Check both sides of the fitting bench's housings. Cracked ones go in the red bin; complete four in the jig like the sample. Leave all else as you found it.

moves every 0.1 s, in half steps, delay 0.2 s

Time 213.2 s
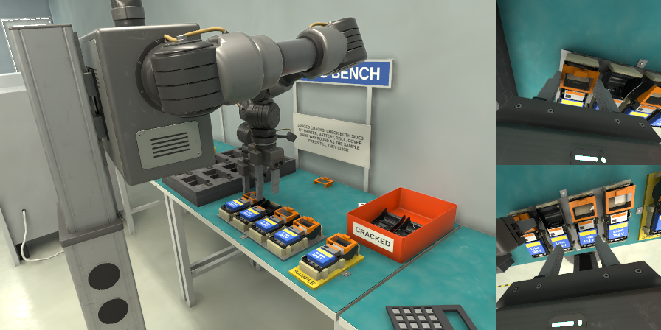C520 R505606483500600500558500419059e548510450 L493628520496600498558500419061e478525569

hold
L501502502
L500502500
hold
hold
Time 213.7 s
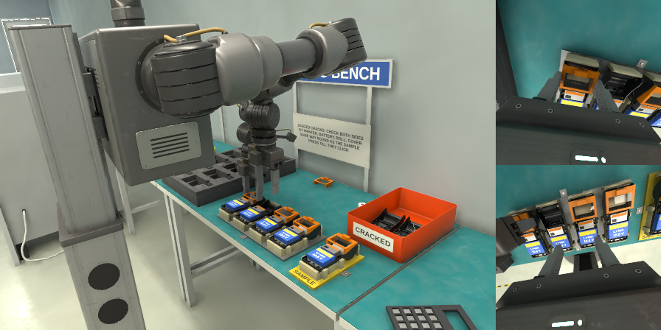C520 R505606483500600500558500419059e548510449 L493628520496600498558500418061e478526569

hold
hold
hold
L500500500500500500500
hold
hold
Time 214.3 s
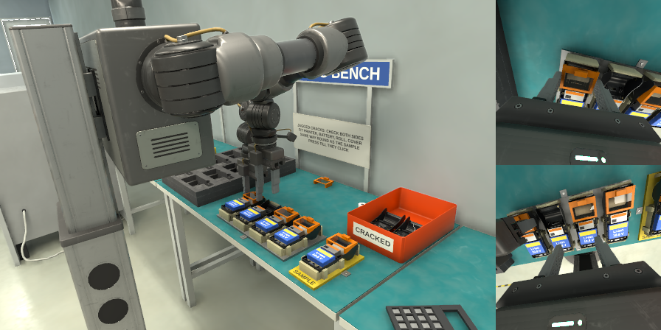C520 R505606483500600500558500419059e548510449 L493628520496600498558501418061e478526569

hold
R515506502504504495484 L500500500500500500510
R537512508507508489500 L500500500500500500508
R568520512513514478500
R597526516519520470500 L500498500
R612530518522524463500 L500484500498498501500
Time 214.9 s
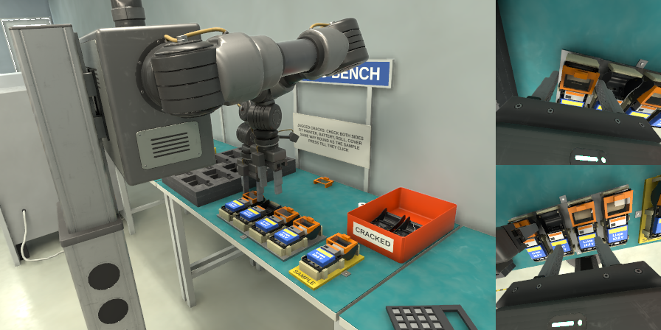C520 R511607484505600504555500417059e549510448 L493628520496600498558501419069e478526569

R619532519522526459500 L504468502498494501500
R624530518521526457500e494522509 L520464509498472501500
R621528518518526456500 L536472520499450503509
R623530516515526456500 L547480527499434503500
R620530516512524455500 L551488530497430502500
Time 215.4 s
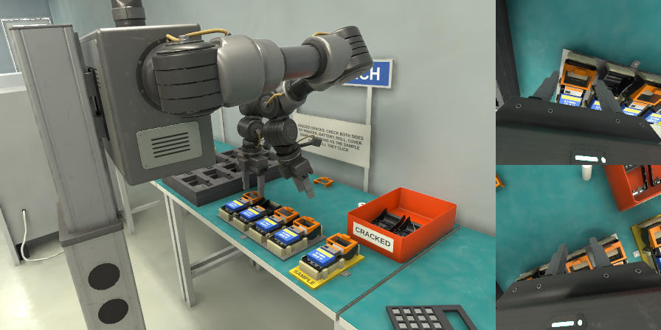C520 R541615489541590516535500406043e549516448 L496622521496600496569500427069e477521571

R618526512511524456500 L554492530497428502500
R604522514510522459500 L551494530498430501500
R581516509506518468500e477562512 L553496529498430501500e497502502
R551510504504512479500e484548505 L553498529497430499500e498504501
R527506502502506487500e491530501 L553498529497428499500
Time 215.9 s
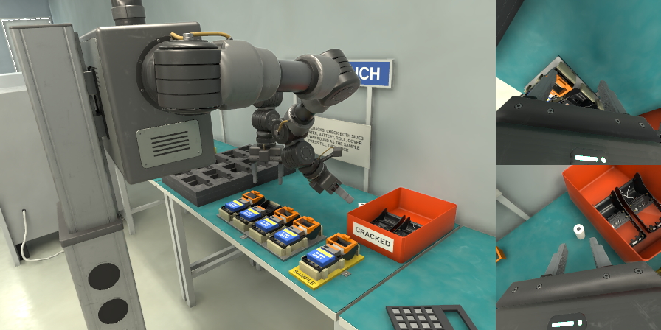C520 R571622492574567511514500401043e543531453 L509620529498600492598501483078e474521573

R513502502500502493500e496520498 L553500529497428499500
L551502530499428498500
L554504530499430498500
L554502530499430498500
R500500500 L552504531499428498500
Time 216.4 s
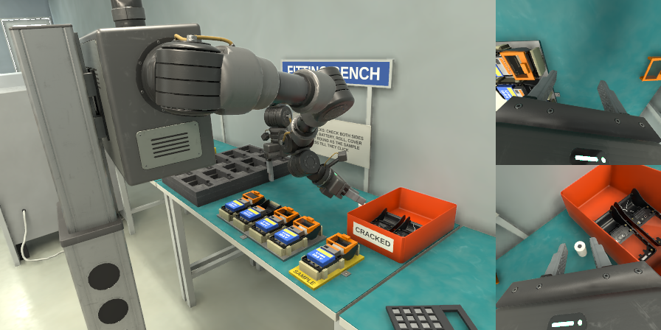C520 R576624493579561508510500400043e542535453 L523620537504599490588501547078e475524573

L552504531499428498500
L555506532499428498500
L555508532501430497500
L553508533501430497500e524510474
L552508531501430497500
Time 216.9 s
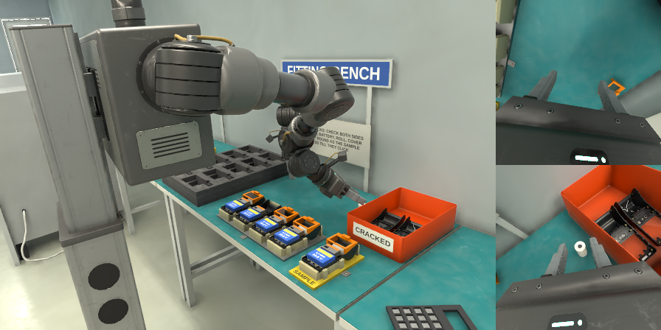C520 R576623493579561508510500400043e542535453 L538621546510599494541502591078e478530568

L550508533502428496500
L550512533502430496500
L550514533501430497500
L549518531501432497500
L546522528502438496500
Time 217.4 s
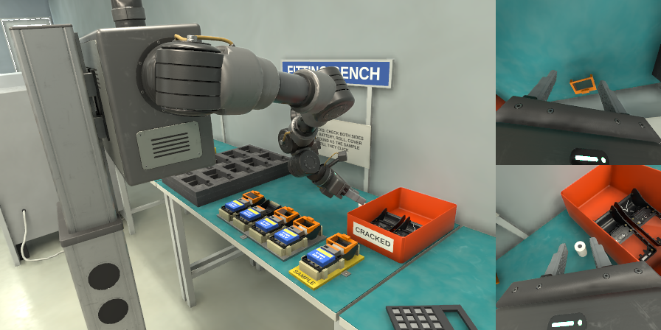C520 R576624493579561508510500400043e542535453 L552624554514599503477501597078e487534557

L533524520503454498500e547518408
L520520514502470499500e539516410
L514510508502486499500e523514434
L507506503502496499500e511512468
Le503506489
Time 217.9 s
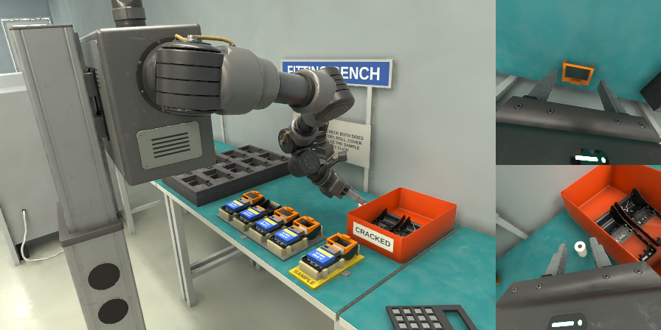C520 R576624493579561508510500400043e542535453 L560629560512599509438501578078e497539535

hold
L500500500
hold
R500502500
R501518502e499522494
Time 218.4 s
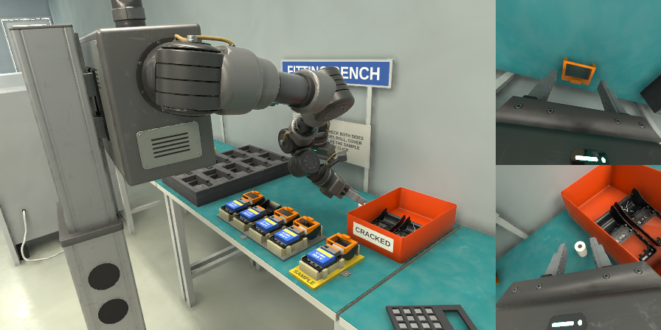C520 R576624493579561508510500400043e542535453 L561630560513599510438500578078e498540534

R504536502e497540488
R504546500e497550483
R502546499e495546484
R499532498e496536486
R500514500500500500472e500520488
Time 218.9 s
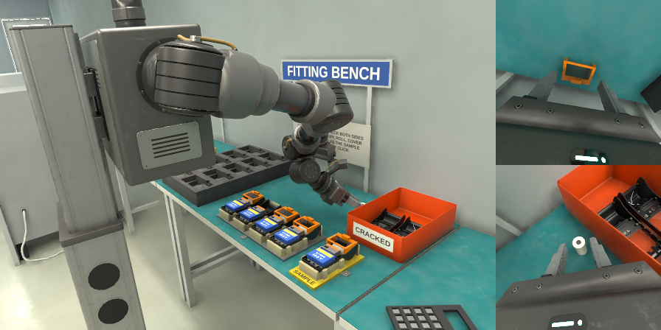C520 R577632493579561508510500400043e541545450 L561630560513599510438500578078e498540534

R500506500e504510491
Re502510492
hold
R500500500
hold
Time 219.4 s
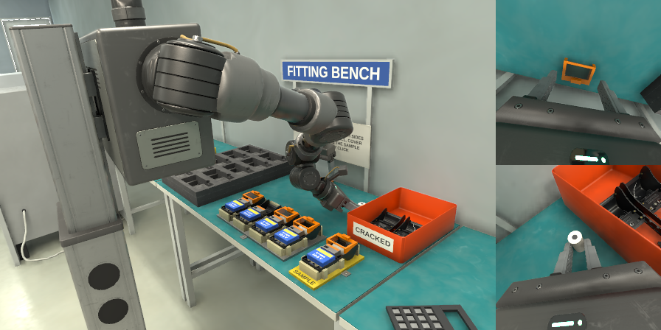C520 R577635493579561507509500400022e541548448 L561630560513599510438500578078e498540533

hold
R500500500500500500490
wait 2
R500482500
R495464499500502504500
R474446500499512517500
R447442502499522533500e505440523
R427448503500532547500e499422533
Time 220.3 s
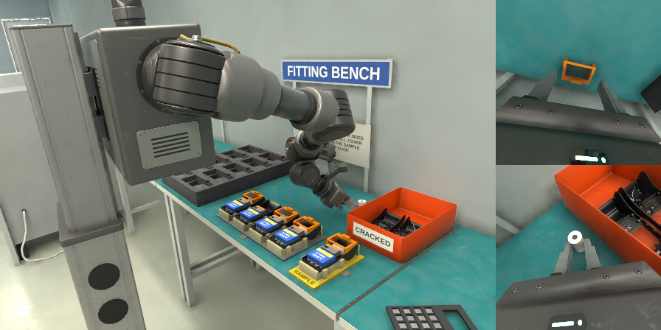C520 R576630493578563507508500400022e544544447 L561630560513599510438500578078e498540533

R412462502502536553500e499420529
R408476502506538555500e504432514
R407482505509538558500e511438503
R405488509515538559500e518446491
R403490510518538557500e528460473
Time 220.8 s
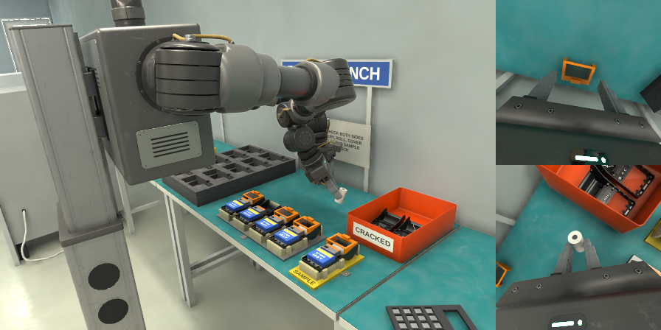C520 R555619494544589492479501402022e545525452 L561630560513599510438500578078e498540533

R402492513523538556500e540492454
R403496515526538554500e545522440
R404498516531538554500e547554424
R405498518533538550500e543574413
R408502519538538547500e536588405
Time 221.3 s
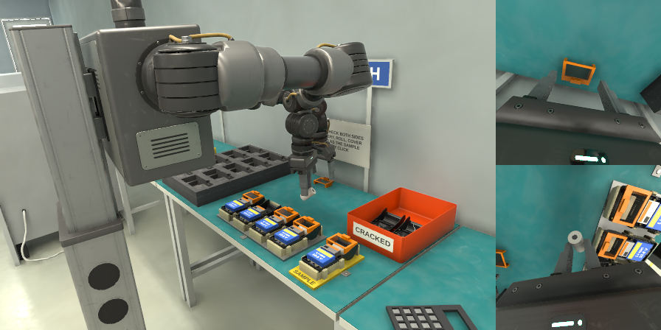C520 R530617497496600504447501415022e554525440 L561630560513599510438500578078e498540533

R412506521540538543500
R420520518540534539500
R432534516536530532500
R461542510521520520500
R486540504
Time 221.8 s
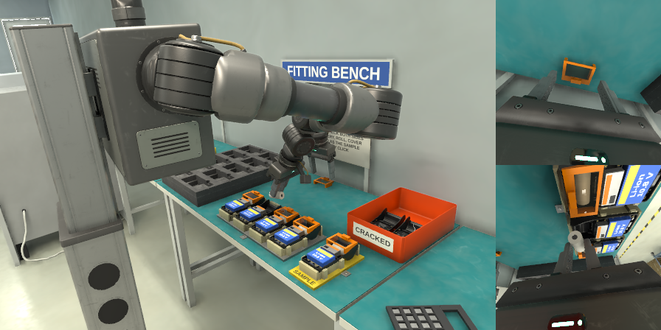C520 R508620502467584542422501437022e558551417 L561630560513599510438500578078e498540533

R497530502
R498516501
hold
hold
hold
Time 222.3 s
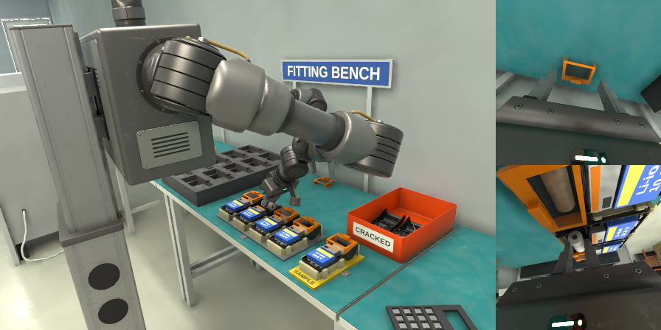C520 R505627503465580549419500442022e556558414 L561630560513599510438500578078e498540533

hold
R500502500
R501506502502500499500
R501510502
R500510500
R500510500
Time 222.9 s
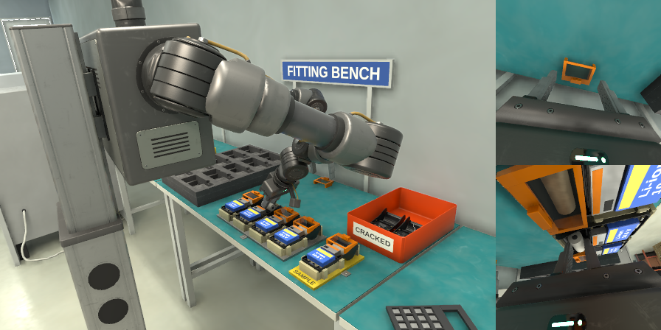C520 R505629503465579550419500442022e555558414 L561630560513599510438500578078e498540533

R500512500
R500510500
hold
hold
hold
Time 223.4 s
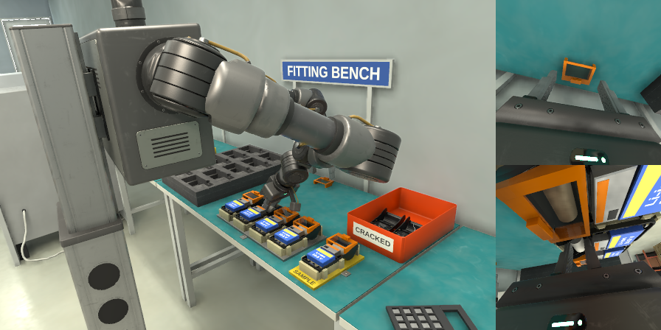C520 R505631503465579550419501442022e555560414 L561630560513599510438500578078e498540533

R500500500500500500510 L500510500502498499500
R500500500500500500503 L501520497
L502526496
L503524498
L500518500
L500512500500502500472
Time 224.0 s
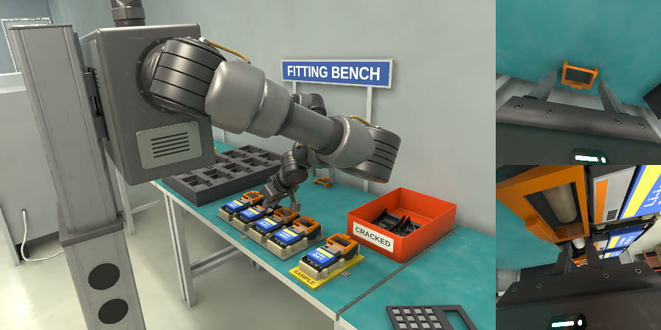C520 R505631503465579550419501442025e555560414 L561634560513599511437500578078e498544530

R500500500 L500506500
L500504500500500500500e499498505
L500502500e500496507
Le500498504
hold
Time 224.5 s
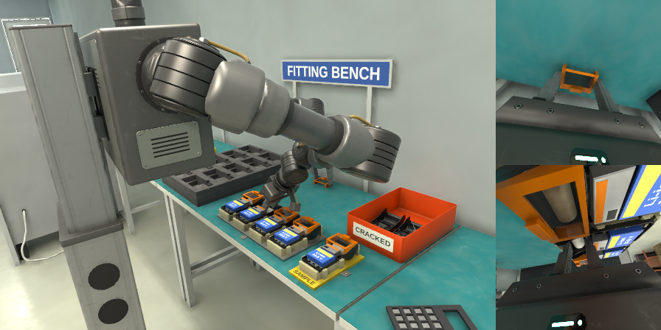C520 R505631503465579550419501442025e555560414 L561636560513599511437500578061e497544530

hold
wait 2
R500482500 L500488500
R502460496497500499500e515468505 L497472495
R514440480493500497500e528446499 L495454473498504501500
R525428457489500493500 L492442449498508501500
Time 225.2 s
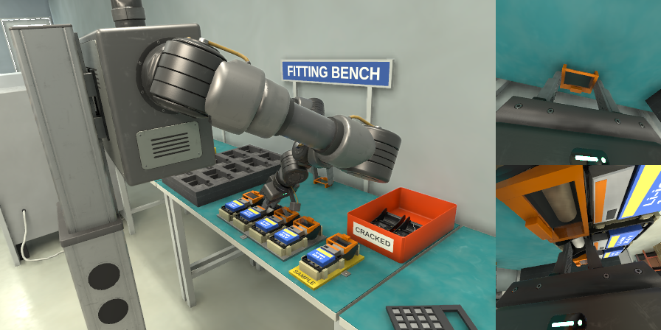C520 R505628503465579550419501442025e556557414 L561635559513599511437500578061e497541534

R540432431483500487500 L488442423498512501500
R556444405476498484500 L485450399498514501500
R565462388472498482500 L480464383499516503500
R570472380470500478500e528420462 L479472381499518503500
R570476377469500479500e523424460 L480478379498518504500
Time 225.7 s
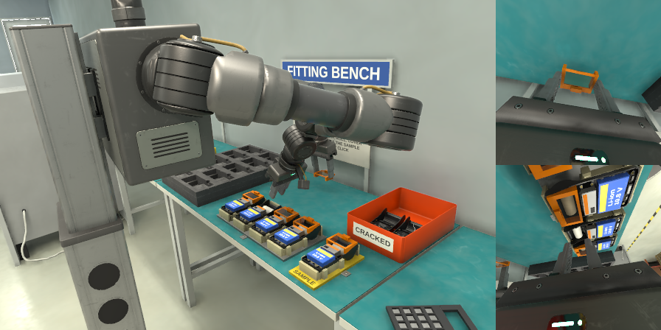C520 R515612486473589537419500442025e565538407 L558622541513599509445500583061e494529547

R570480377469500479500e517432459 L478482380498516504500
R570484377469500479500e511432465 L479484377498516504500
R570488380469500479500e510418470 L481486378499518503500
R557490402473500483500e501422483 L480488383499518503500e525492440
R538492432481500488500e501450490 L480490390499516503500
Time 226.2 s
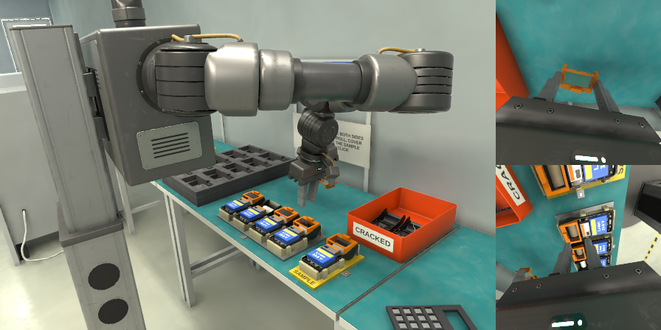C520 R533607454492599512419500442025e570519396 L553616509512599506459500591061e499527537

R523494460489500493500e500474493 L485492411498512501500
R511500479493500497500e498490501 L490498438498508501500
R505500492496498498500 L495498465498506501500
L497498483
hold
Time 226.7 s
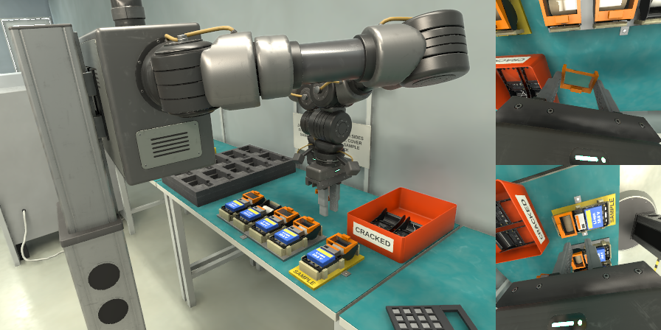C520 R541606441499600500419499442025e570511395 L549614486511599504469500595061e503526525

L499500498
hold
L500500500
hold
B497500505
B489500519
